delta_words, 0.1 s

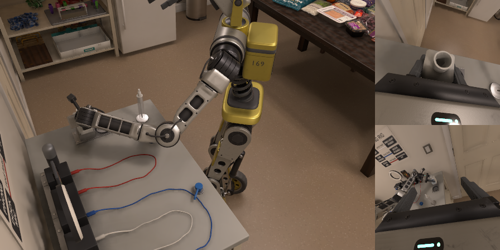R -124 610 1388, -78 30 -55, -53 16 84, 110. L -425 936 1036, -36 64 68, 88 0 47, 54. Base. Camera 1016, 0 68 73, 100 0 0

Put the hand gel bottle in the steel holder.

L down 1 tipaway 0 open 24 B500500500
